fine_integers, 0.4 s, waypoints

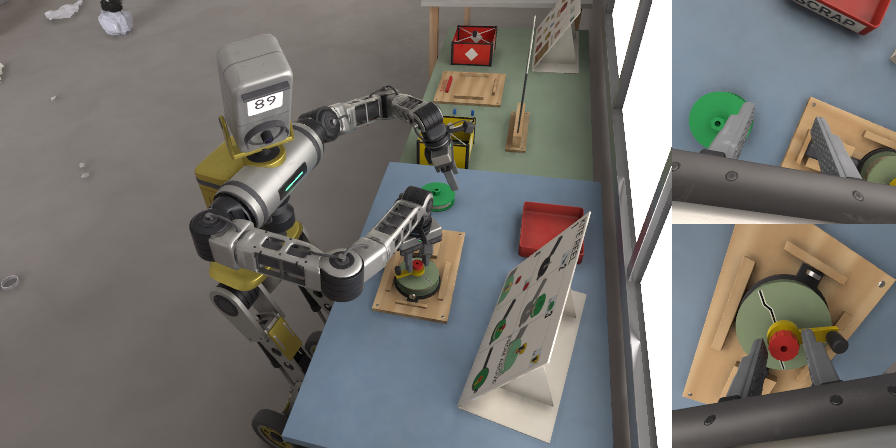R 384 88 82, 0 0 -100, -61 -79 0, 37. L 381 353 162, 32 13 -94, 37 -93 -1, 60. Base. Camera 767 -802 1118, -42 61 -67, 87 48 -11
38379,8777,8178,29702,-10137,-14,3676,38061,35260,16238,-29740,-5609,-5239,6000,0,0,0

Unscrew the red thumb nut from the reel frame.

38368,8781,8211,21442,-22928,-55,3676,38050,35285,16266,-29739,-5609,-5241,6000,-1,0,0
